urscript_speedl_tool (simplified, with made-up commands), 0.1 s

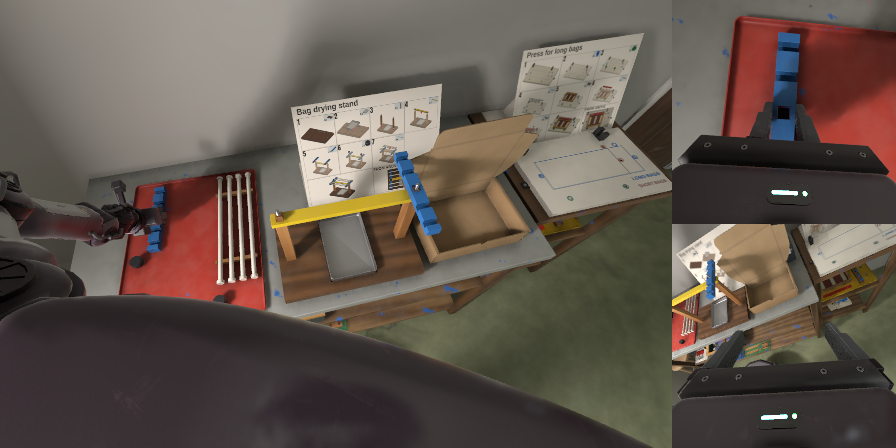R 580 399 33, -21 64 74, 96 26 5, 110. L -537 781 471, -11 82 56, 98 0 19, 30. Base. Head 17 60. Camera 803, 0 87 50, 100 0 0

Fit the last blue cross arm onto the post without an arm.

right: speedl(in_tool([0.000, 0.000, 0.000, 0.00, 0.00, 0.00]), a=5)
right: rq_move(0)
left: speedl(in_tool([0.046, 0.003, -0.060, 0.00, 0.00, 0.00]), a=5)
left: rq_move(255)
set_base([0.000, 0.000, 0.00])
set_head([0.00, 0.00])
